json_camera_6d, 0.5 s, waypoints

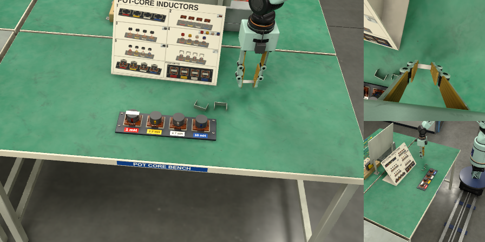R 250 -155 1534, -5 68 73, 100 0 7, 45. Base. Camera 1065, 5 -68 -73
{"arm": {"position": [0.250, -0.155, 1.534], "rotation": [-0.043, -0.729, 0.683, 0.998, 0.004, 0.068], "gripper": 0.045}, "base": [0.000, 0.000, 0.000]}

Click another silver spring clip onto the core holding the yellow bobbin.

{"arm": {"position": [0.115, -0.140, 1.442], "rotation": [0.001, -0.726, 0.688, 0.999, 0.033, 0.033], "gripper": 0.032}, "base": [0.000, 0.000, 0.000]}
